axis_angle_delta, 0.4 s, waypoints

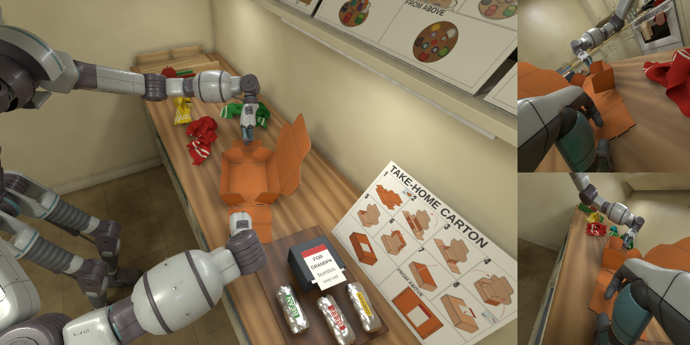R 728 -200 865, -1 19 -98, 1 98 19, 16, tips 24 31 134, 26 82 136, 8 54 93. L 769 299 864, 0 -20 -98, 2 98 -20, 14, tips 24 -34 133, 26 -82 135, 9 -54 93. Base. Camera 748 -695 1659, 5 71 -70, 100 -6 2

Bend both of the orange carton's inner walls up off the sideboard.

right position: 0.0 0.8 0.4; rotation: 0.91 0.27 0.33 0.6; gripper: 0.3; thumb: 0.0 0.8 -0.2; index: 0.0 0.0 0.0; middle: 0.0 0.0 0.0
left position: 0.1 -0.8 0.5; rotation: -0.87 0.38 -0.32 0.4; gripper: 0.1; thumb: 0.1 -0.4 -0.1; index: 0.0 0.0 0.0; middle: 0.0 0.0 0.0
base: 0.0 0.0 0.0
